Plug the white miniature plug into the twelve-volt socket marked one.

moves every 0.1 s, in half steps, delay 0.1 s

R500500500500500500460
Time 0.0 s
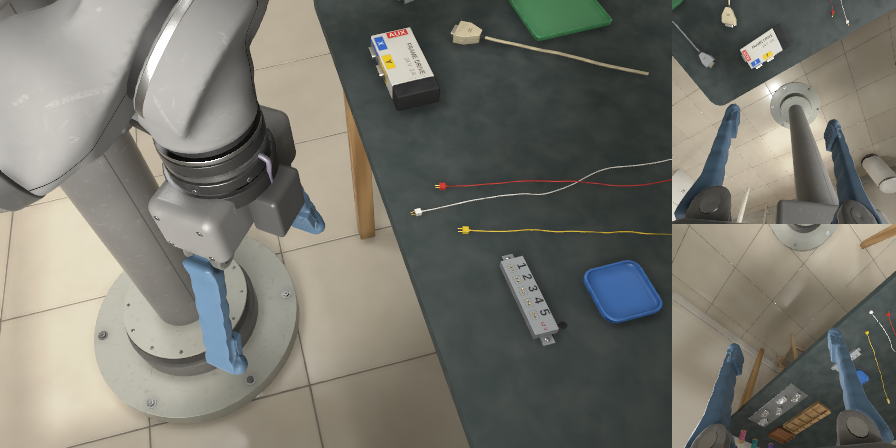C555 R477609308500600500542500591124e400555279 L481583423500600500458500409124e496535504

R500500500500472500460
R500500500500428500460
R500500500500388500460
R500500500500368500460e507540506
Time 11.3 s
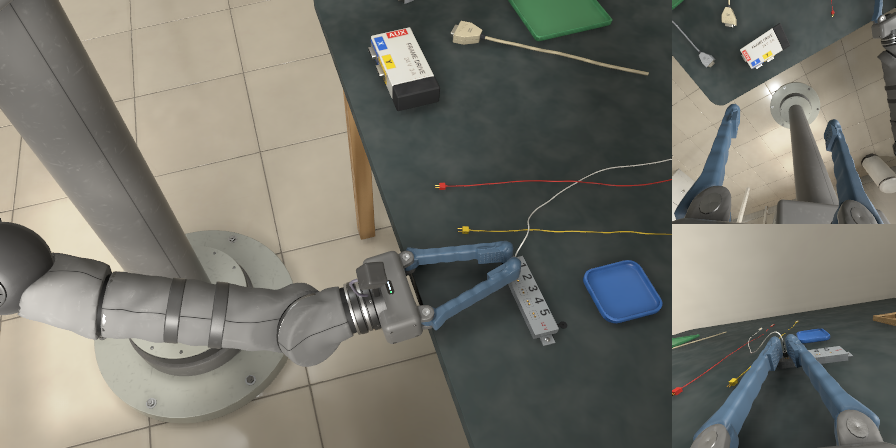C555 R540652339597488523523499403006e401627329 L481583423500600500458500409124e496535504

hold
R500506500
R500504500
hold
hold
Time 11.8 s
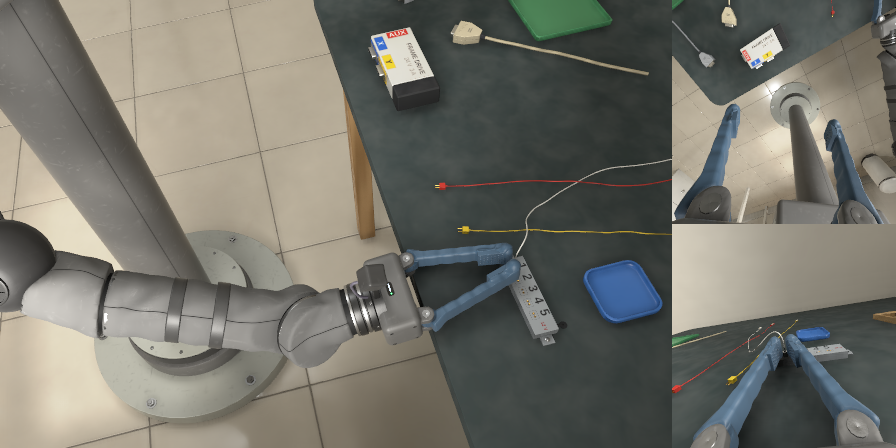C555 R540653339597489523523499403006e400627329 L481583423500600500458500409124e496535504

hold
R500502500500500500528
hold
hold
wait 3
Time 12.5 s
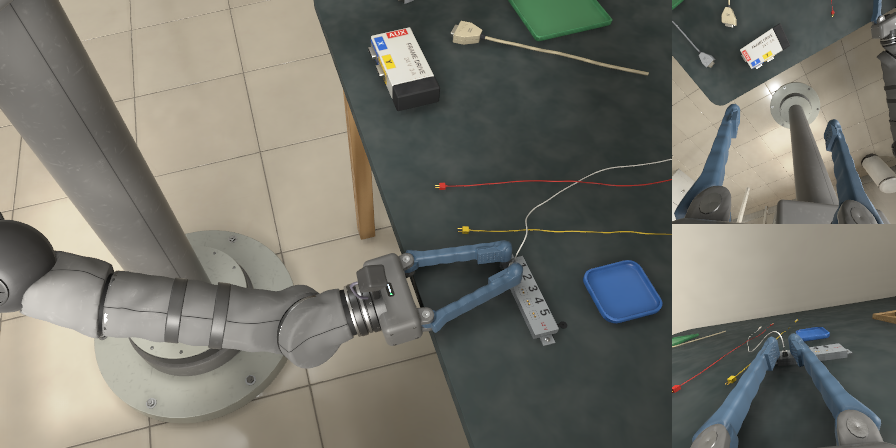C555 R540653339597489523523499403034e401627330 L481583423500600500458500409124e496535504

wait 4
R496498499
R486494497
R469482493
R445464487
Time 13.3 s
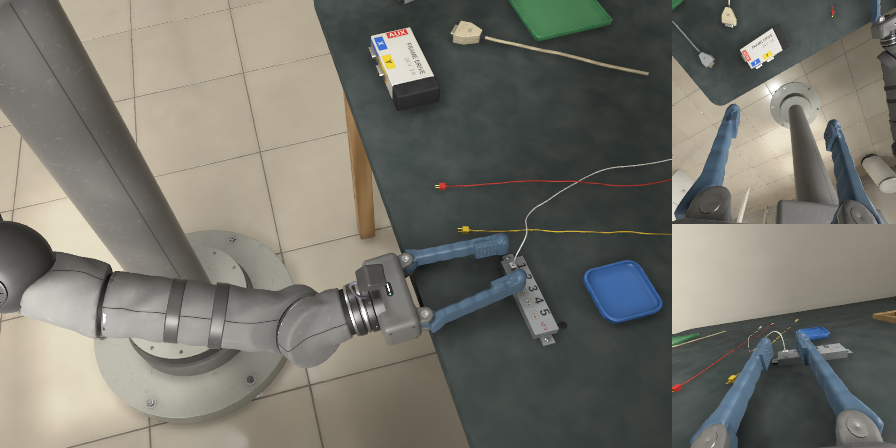C555 R539652339597489522523499403034e398628328 L481584423500600500458500409124e496535504

R432442484
R428428483
R439426488498500500500
R453436491
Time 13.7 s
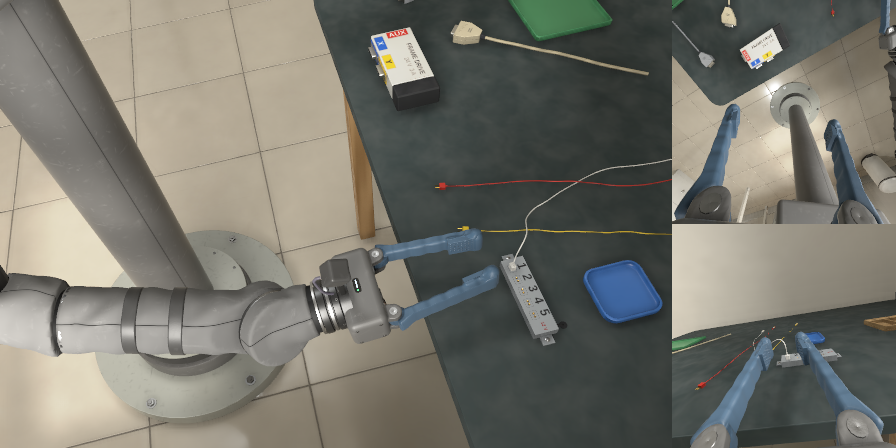C555 R528643336597489522522499402034e382630320 L481583423500600500458500409124e496535504

R470454495
hold
hold
hold
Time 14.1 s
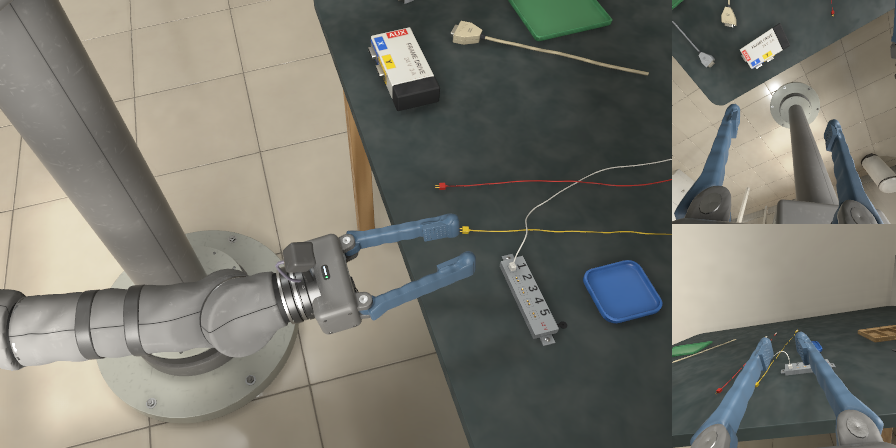C555 R523636335597490522522499402034e378629317 L481583423500600500458500409124e496535504

hold
hold
hold
hold
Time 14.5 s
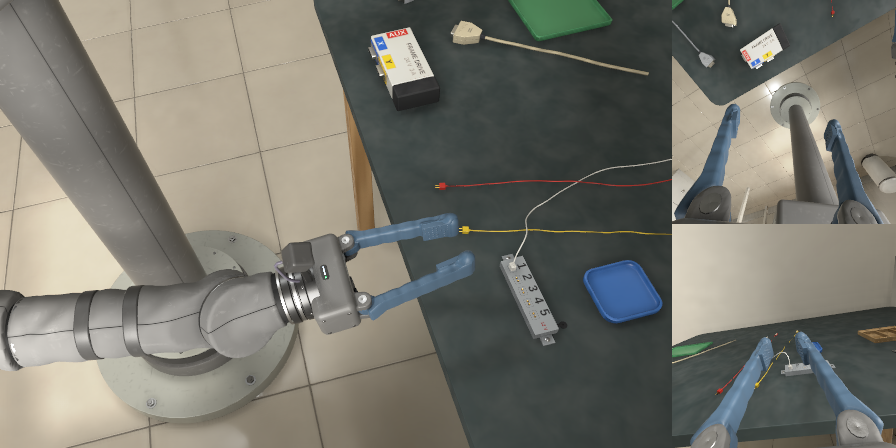C555 R523636335597489522522499403034e378629317 L481584423500600500458500409124e496535504

hold
hold
hold
hold
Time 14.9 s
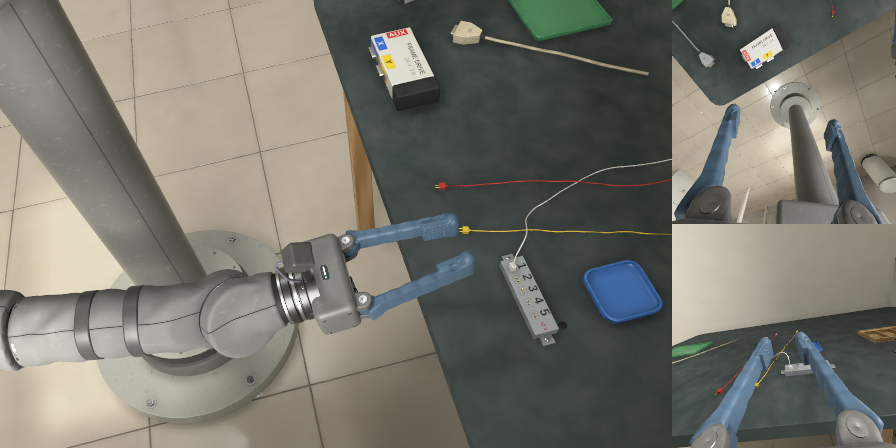C555 R523636335597489522522499403034e378629317 L481583423500600500458500409124e496535504

done
